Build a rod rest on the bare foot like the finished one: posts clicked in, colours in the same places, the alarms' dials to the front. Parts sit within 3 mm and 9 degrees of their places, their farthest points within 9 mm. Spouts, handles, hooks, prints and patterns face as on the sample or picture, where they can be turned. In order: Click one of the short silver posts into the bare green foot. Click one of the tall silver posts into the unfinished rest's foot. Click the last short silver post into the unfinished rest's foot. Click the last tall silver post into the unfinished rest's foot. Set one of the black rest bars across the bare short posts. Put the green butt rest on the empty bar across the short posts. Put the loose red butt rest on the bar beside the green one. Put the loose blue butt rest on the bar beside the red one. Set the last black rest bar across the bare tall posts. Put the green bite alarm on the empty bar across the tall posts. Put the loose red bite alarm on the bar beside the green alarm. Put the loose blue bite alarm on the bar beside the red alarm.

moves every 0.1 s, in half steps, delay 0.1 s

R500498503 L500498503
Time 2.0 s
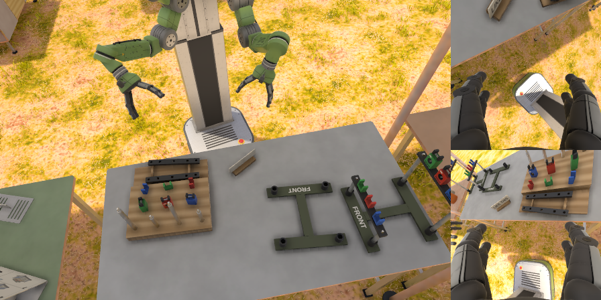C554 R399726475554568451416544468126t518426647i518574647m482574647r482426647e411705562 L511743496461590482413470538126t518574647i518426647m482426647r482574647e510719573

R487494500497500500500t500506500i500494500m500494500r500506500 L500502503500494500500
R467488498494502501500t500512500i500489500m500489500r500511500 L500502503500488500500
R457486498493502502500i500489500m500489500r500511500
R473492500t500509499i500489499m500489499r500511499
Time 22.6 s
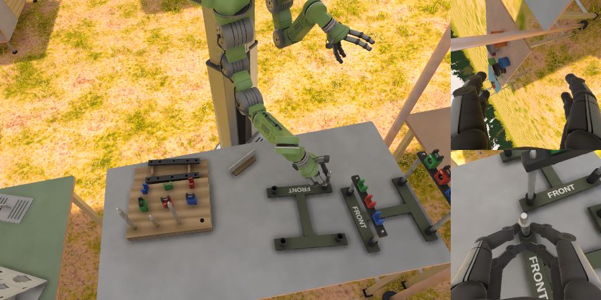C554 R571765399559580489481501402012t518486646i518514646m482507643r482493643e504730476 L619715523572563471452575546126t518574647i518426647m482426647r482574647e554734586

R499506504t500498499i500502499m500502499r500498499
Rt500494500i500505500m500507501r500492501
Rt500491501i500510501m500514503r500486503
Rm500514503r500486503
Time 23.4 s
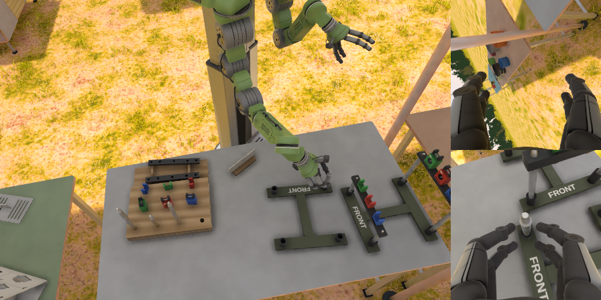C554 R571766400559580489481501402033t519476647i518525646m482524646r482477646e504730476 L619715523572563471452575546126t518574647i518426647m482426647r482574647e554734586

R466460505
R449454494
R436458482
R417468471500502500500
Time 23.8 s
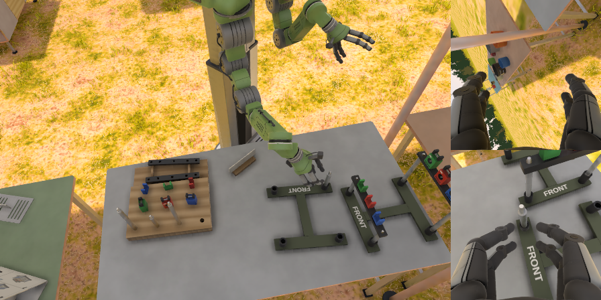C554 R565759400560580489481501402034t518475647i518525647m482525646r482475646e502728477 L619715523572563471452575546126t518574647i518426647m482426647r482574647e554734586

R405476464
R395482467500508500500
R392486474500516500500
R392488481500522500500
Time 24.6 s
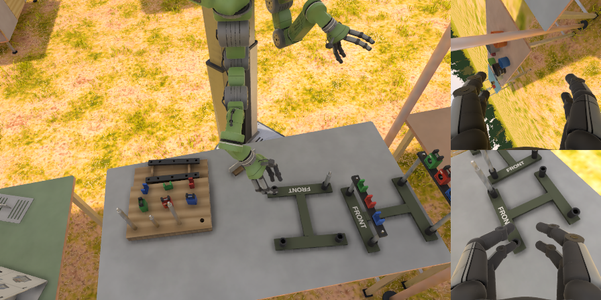C554 R519751388555580475458501409034t518475647i518525647m482525646r482475646e492725476 L619715523572563471452575546126t518574647i518426647m482426647r482574647e554734586

R389492495499536502500
R390490497499538502500
R390490500500538500500
R390490500500538500500
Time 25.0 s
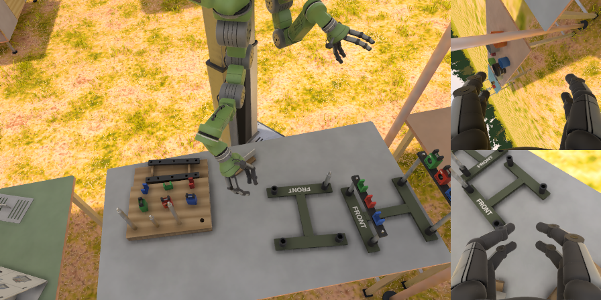C554 R495750387547579461436501423034t518475647i518525647m482525646r482475646e487725480 L619715523572563471452575546126t518574647i518426647m482426647r482574647e554734586

R391490499499540502500
R391490499499540502500
R391490499497538500500
R390490497497536500500
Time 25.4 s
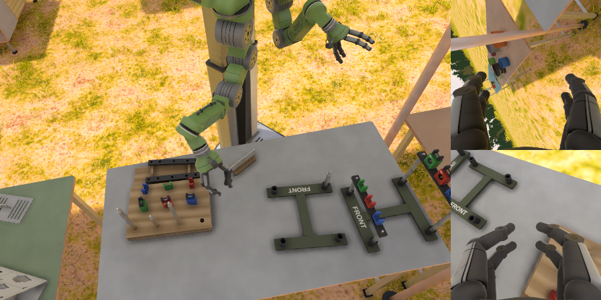C554 R472748386535579449417501444034t518475647i518525647m482525646r482475646e484724482 L619715523572563471452575546126t518574647i518426647m482426647r482574647e554734586

R389488495499534502500
R390488490499532502500
R392490487499528502500
R394490481499524502500
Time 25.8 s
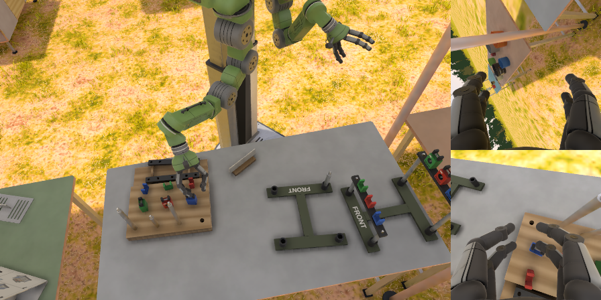C554 R448746384522578442406501466034t518475647i518525647m482525646r482475646e478723480 L619715523572563471452575546126t518574647i518426647m482426647r482574647e554734586

R400490473499518502500
R427494468499510502500
R457500468499504502500
R484500478
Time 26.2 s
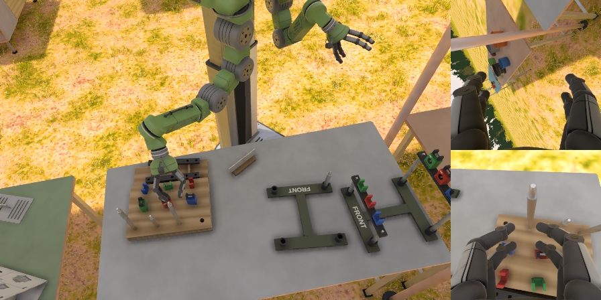C554 R429744378516578439403501476034t518475647i518525647m482525646r482475646e468719473 L619715523572563471452575546126t518574647i518426647m482426647r482574647e554734586

R497498490
R501498498
hold
hold
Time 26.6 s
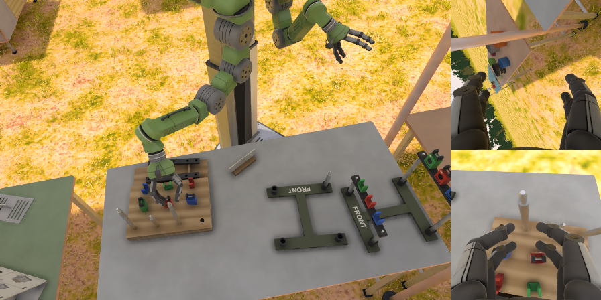C554 R428745376515578439403500476034t518475647i518525647m482525646r482475646e466718470 L619715523572563471452575545126t518574647i518426647m482426647r482574647e554734586

hold
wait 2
R503498502
hold
hold
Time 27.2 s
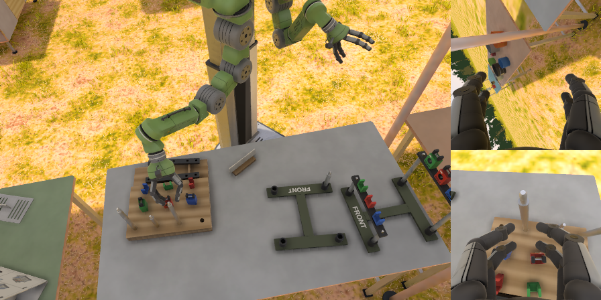C554 R428745376515578439403500476034t518475647i518525647m482525646r482475646e466718470 L619715523572563471452575546126t518574647i518426647m482426647r482574647e554734586

hold
R505514486
R510530470
R511534468
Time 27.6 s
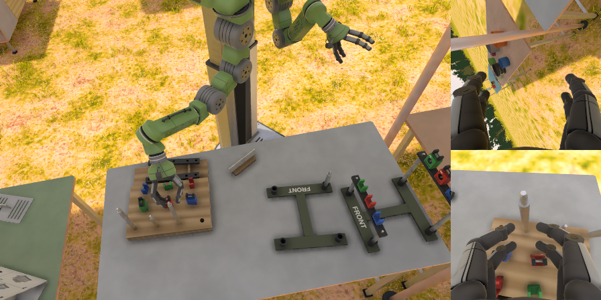C554 R429747374515578439403500476034t518475647i518525647m482525646r482475646e466718470 L619715523572563471452575545126t518574647i518426647m482426647r482574647e554734586

R508526476
R504512488
hold
hold
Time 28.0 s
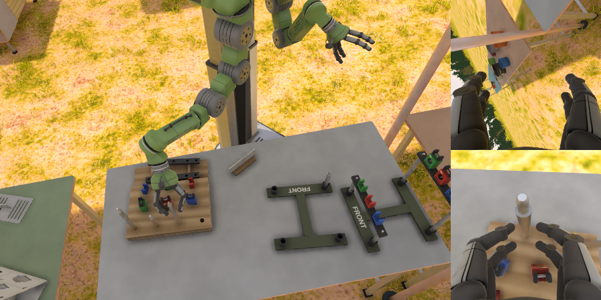C554 R430752369515578439403500476034t518475647i518525647m482525646r482475646e466719467 L619715522572563471452575546126t518574647i518426647m482426647r482574647e554734586

hold
R500502503498500499500t500503500i500497500m500498500r500503500
R500504503t500509500i500492500m500492500r500508500
Rt500512500i500488500m500488500r500512500
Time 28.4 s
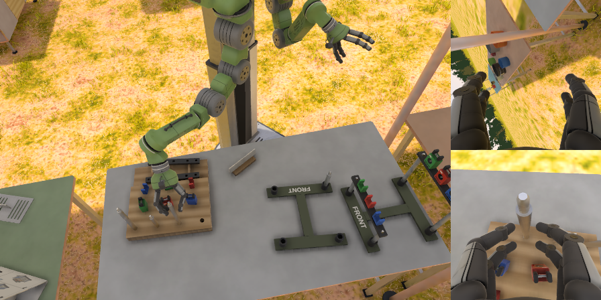C554 R430752369515578439403500476032t518476647i518524647m482524646r482476646e466719467 L619715523572563471452575546126t518574647i518426647m482426647r482574647e554734586

R502500501t500511500i500488500m500488500r500512500
Rt500504498i500494498m500495498r500506498
Rt500511495i500484493m500485493r500515493
R500498503t500519490i500474486m500476487r500524487
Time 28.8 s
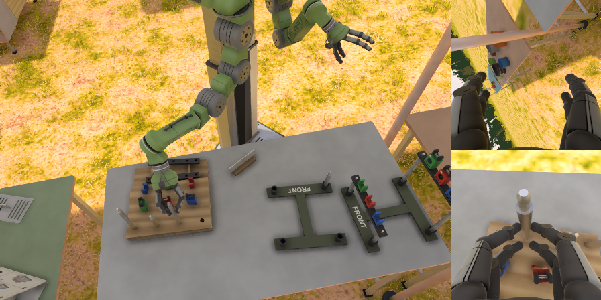C554 R430753369515577439403500476013t518486646i518514646m482513646r482488646e466720467 L619715523572563471452575546126t518574647i518426647m482426647r482574647e554734586

Rt500522489i500470484m500473485r500526485
Rt500522489i500470483m500479488r500521488
Ri500469483m500479488r500522488
R500492503m500479488
R500470503
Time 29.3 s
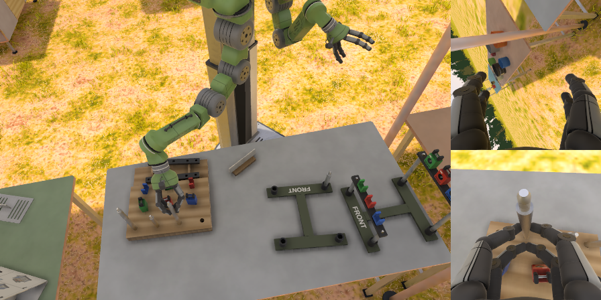C554 R430753369516577439403500476009t518488645i518513645m482505642r482495642e466720467 L619715523572563471452575546126t518574647i518426647m482426647r482574647e554734586

R502448501
R507438500
R517444500
R545454496
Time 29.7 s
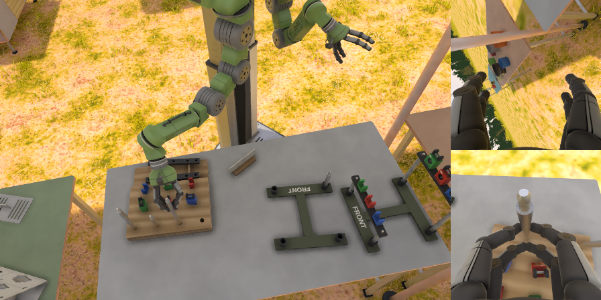C554 R430744369515577439403500476009t518488645i518513645m482505642r482495642e466717466 L619715523572563471452575546126t518574647i518426647m482426647r482574647e554734586

R574464491
R596474485
R606484485
R609492484500496500500
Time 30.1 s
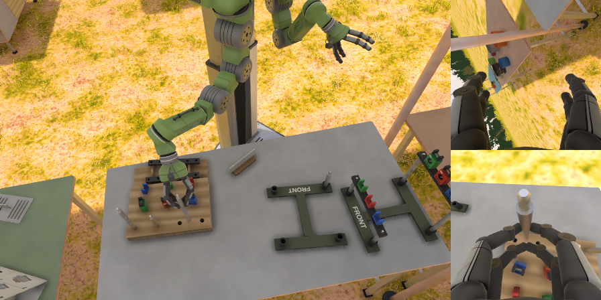C554 R441737367515577439403500476009t518488645i518513645m482505642r482495642e472716467 L619715523572563472452575545126t518574647i518426647m482426647r482574647e554734586

R608496486500494500500
R605496486498494499500
R607500487500492497500
R608500486500490500500e534508495
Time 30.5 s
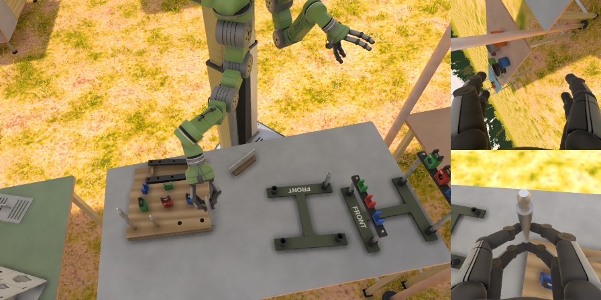C554 R467736363517578439404500473009t518488645i518513645m482505642r482495642e481717468 L619715523572563472452575546126t518574647i518426647m482426647r482574647e554734586

R608502486500488500500e533508492
R608502486498488499500e529504492
R605502486498488499500e529500492
R607504487500488500500e530500487
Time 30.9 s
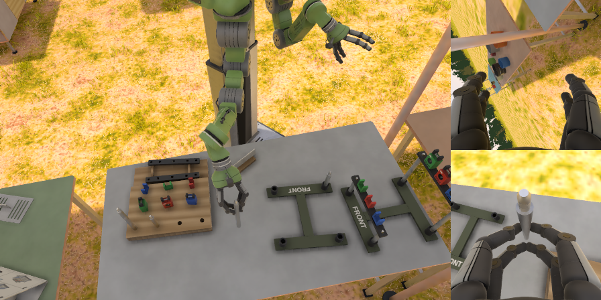C554 R490736360521578441406500466009t518488645i518513645m482505642r482495642e488718467 L619715523572563471452575546126t518574647i518426647m482426647r482574647e554735585

R607504487500488500500e530500483 Le500498500
R606504485500488497500
R606504485498488499500
R605504486498488499500
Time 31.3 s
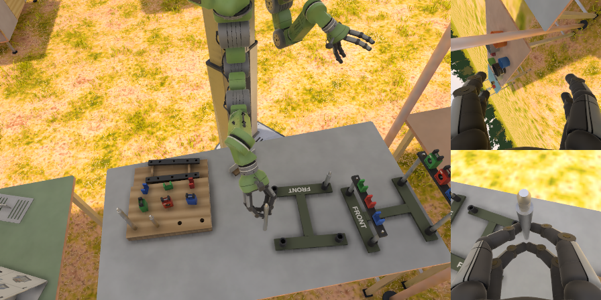C554 R513738356526578443409500458009t518488645i518513645m482505642r482495642e494718463 L619715523572563472452575546126t518574647i518426647m482426647r482574647e554734586

R605502486500488500500
R606504485500488500500
R606502485498490499500
R606502485498492499500
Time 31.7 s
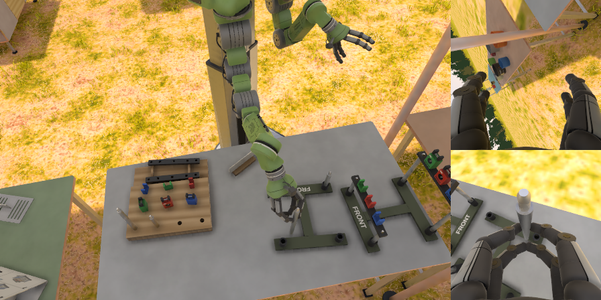C554 R536739352531578445413500451009t518488645i518513645m482505642r482495642e502715458 L619715523572563471452575546126t518574647i518426647m482426647r482574647e554734586

R606500485498492499500
R604498485498492499500
R598498486498494499500
R580498487
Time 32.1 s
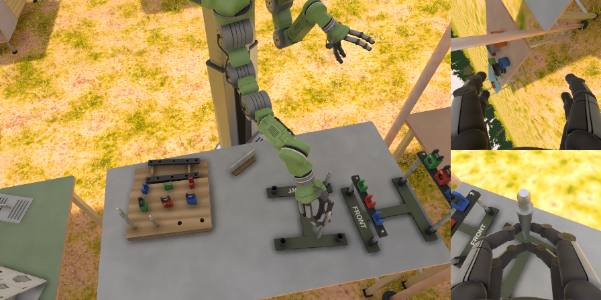C554 R558740348534578447416500445009t518488645i518513645m482505642r482495642e512711452 L619715523572563471452575546126t518574647i518426647m482426647r482574647e554734586

R556500492
R528498499
hold
hold
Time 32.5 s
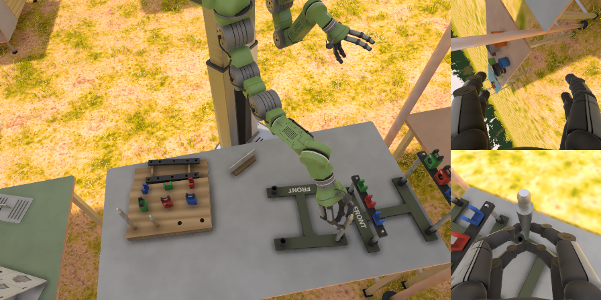C554 R572740346535577447417500444009t518488645i518513645m482505642r482495642e518707448 L619715523572563471452575546126t518574647i518426647m482426647r482574647e554734586

hold
hold
hold
hold
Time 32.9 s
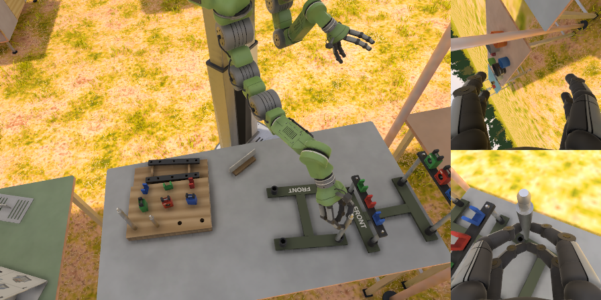C554 R571740346535577447417500444009t518488645i518513645m482505642r482495642e518708448 L619715523572563471452575546126t518574647i518426647m482426647r482574647e554734586

R498498503
hold
R498498503
hold
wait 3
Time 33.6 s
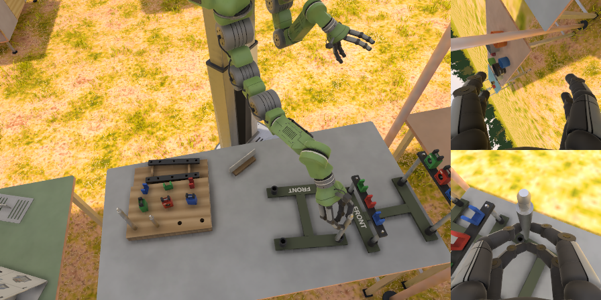C554 R571740346535577447417500444009t518488645i518513645m482505642r482495642e518708448 L619715523572563471452575546126t518574647i518426647m482426647r482574647e554734586

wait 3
R512500511 Le497492508
R522502521502500501500
R520504520
R514508515
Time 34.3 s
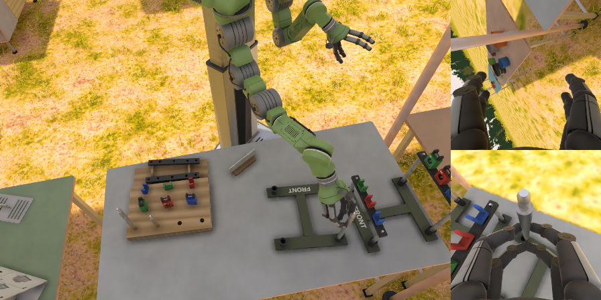C554 R574741348535578448417500444009t518488645i518513645m482505642r482495642e519707449 L619715523572563471452575546126t518574647i518426647m482426647r482574647e554733587

R507510508
R500510503
R499512502
R498518503
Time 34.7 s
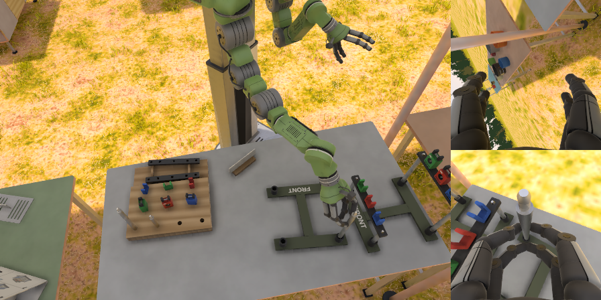C554 R575744349535578448417500444009t518488645i518513645m482505642r482495642e520708450 L619715523572563471452575546126t518574647i518426647m482426647r482574647e554733587

R499526504
R499530502
R499534502
R499534502502500501500
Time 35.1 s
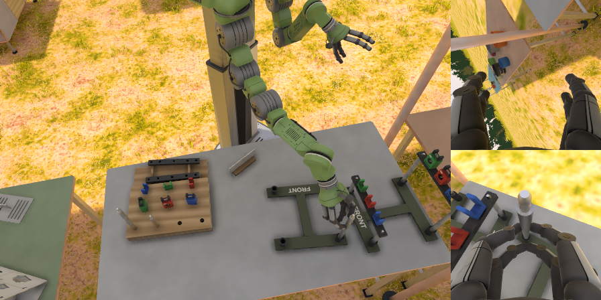C554 R575750349535578448417500444009t519488645i518513645m482505642r482495642e519710451 L619715523572563471452575546126t518574647i518426647m482426647r482574647e554733587

R499534504503500502500
R498542506506500505500
R496542505
hold
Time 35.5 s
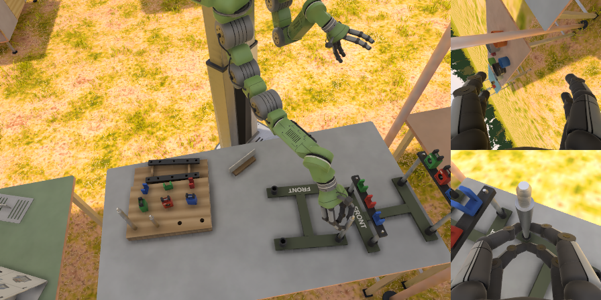C554 R575754350534578448417500445008t519488645i518512645m482505642r482495642e520711450 L619715524572563471452575545126t518574647i518426647m482426647r482574647e554733587

hold
R498512499503498502500
R498498499502498501500
R498490499500500500500
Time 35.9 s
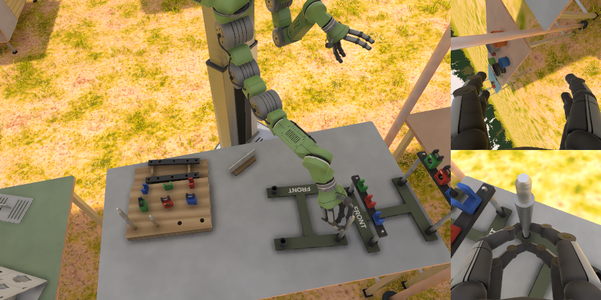C554 R575753350535578448417500444008t519488645i518512645m482505642r482495642e519712450 L619715523572563471452575545126t518574647i518426647m482426647r482574647e554733587

R498484499498502499500
hold
R500486500498500499500
hold
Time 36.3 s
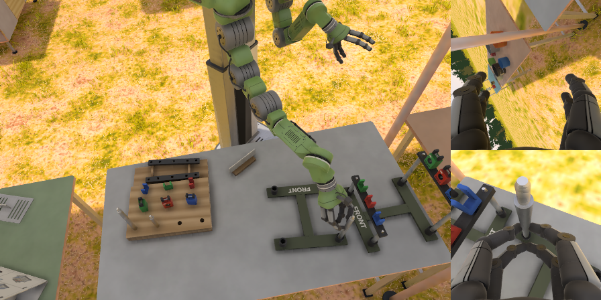C554 R575753350535578448417500444008t518488646i518512645m482505642r482495642e519712451 L619715523572563472452575546126t518574647i518426647m482426647r482574647e554733587

hold
R501488498t500517492i500477488m500483491r500516491
R501490498t500506498i500492497m500494498r500506498
R500492500t500499500i500501500m500501500r500499500
R500494500t500499500i500501500m500501500r500499500
R501498498t500499500i500502500m500501500r500499500
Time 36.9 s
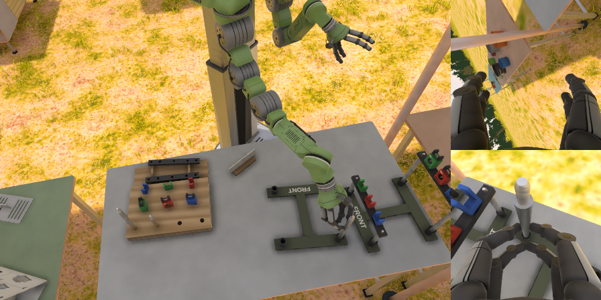C554 R575753350535578448417500444011t518486646i518513646m482507643r482494643e519712451 L619715523572563471452575546126t518574647i518426647m482426647r482574647e554733587

R500500500t500498500i500502500m500502500r500498500
Rt500495500i500506500m500507501r500492501
Rt500489500i500511501m500513502r500486502
Rt500491500i500509501m500514503r500485503
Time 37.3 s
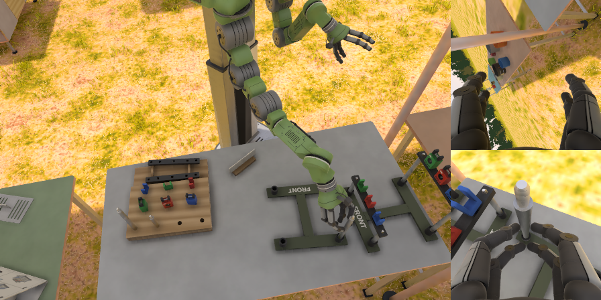C554 R575753349535578448417500444019t518482646i518517646m482511644r482490644e519712451 L619715523572563471452575546126t518574647i518426647m482426647r482574647e554733587

Rm500511502r500489502
Rt500499500r500493501
Ri500501500m500503501
R494488511
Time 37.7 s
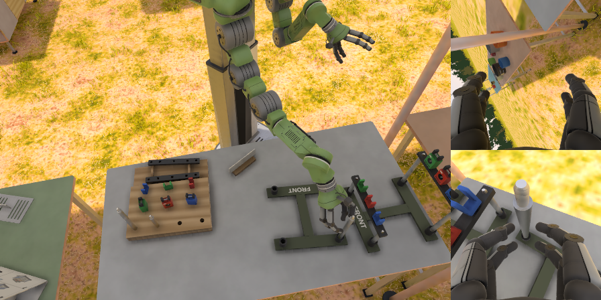C554 R575753349535578448417500444034t518475646i518524646m482523646r482476646e519712451 L619715523572563471452575546126t518574647i518426647m482426647r482574647e554733587

R486468522m500501500
R469456532500502500500m500501500
R451458536500504500500
R429470532500508500500
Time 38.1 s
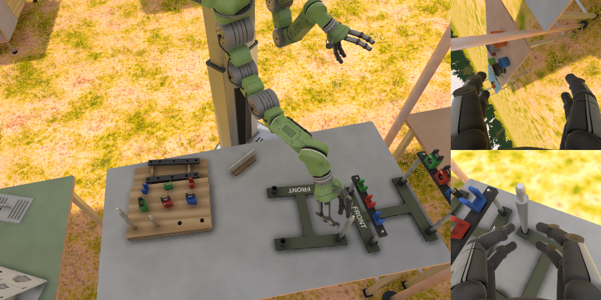C554 R572748353535578448417500445034t518475646i518525646m482525646r482475646e517713454 L619715523572563472452575546126t518574647i518426647m482426647r482574647e554733587

R410480527500510500500
R394490521500512500500
R388494519502514501500
R387496518502518501500
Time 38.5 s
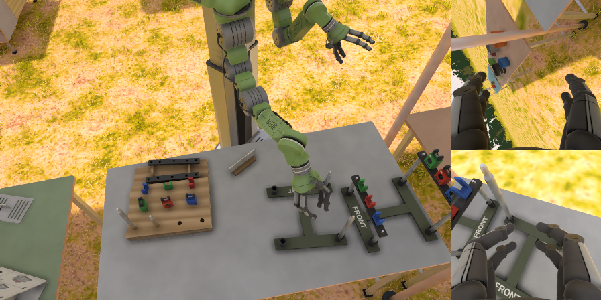C554 R551743359531577445413500451034t518475646i518525646m482525646r482475646e508716462 L619715523572563471452575546126t518574647i518426647m482426647r482574647e554733587

R388498516500518500500
R388500513500518500500
R389500512502520501500
R389500512502522501500
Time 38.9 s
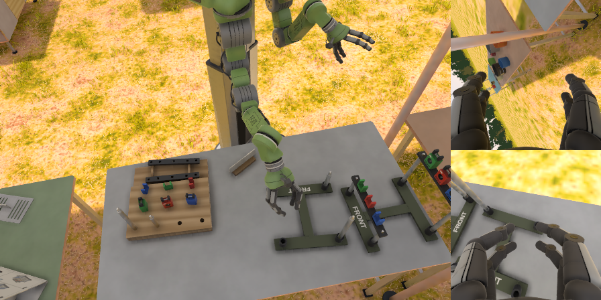C554 R528743362524578441407500463034t518475646i518525646m482525646r482475646e500719470 L619715523572563471452575546126t518574647i518426647m482426647r482574647e554733587

R389500512500522500500
R389500512500522500500
R390500510502522501500
R390500510502522501500
